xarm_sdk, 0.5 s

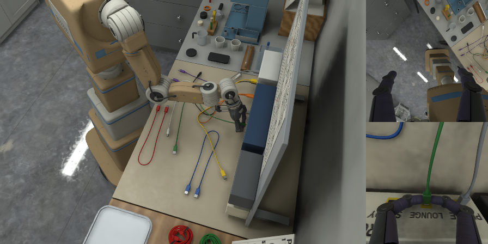R 329 -607 40, 24 -28 -93, 78 62 2, 10, tips 0 -14 129, 0 13 130. L 358 199 556, 0 0 -100, 0 -100 0, 126, tips 0 75 146, 0 -74 147. Base. Camera -298 -1099 1177, 31 48 -82, 82 -57 -3
right.set_servo_cartesian([329.2, -607.2, 39.6, 179.0, 22.0, 128.0])
right.set_gripper_position(65)
right.move_thumb(0.0, -13.7, 128.8)
right.move_index(0.0, 12.5, 129.5)
left.set_servo_cartesian([357.5, 198.6, 556.3, -180.0, 0.1, 0.0])
left.set_gripper_position(850)
left.move_thumb(0.0, 74.5, 146.0)
left.move_index(0.0, -74.1, 146.5)
base.move(0.0, 0.0, 0.0)

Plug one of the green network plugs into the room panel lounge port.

right.set_servo_cartesian([337.2, -616.9, 41.4, 179.0, 22.2, 128.0])
right.set_gripper_position(0)
right.move_thumb(0.0, 2.2, 118.9)
right.move_index(0.0, -12.5, 111.6)
left.set_servo_cartesian([357.5, 199.6, 556.0, -180.0, 0.1, 0.0])
base.move(0.0, -0.1, 0.0)
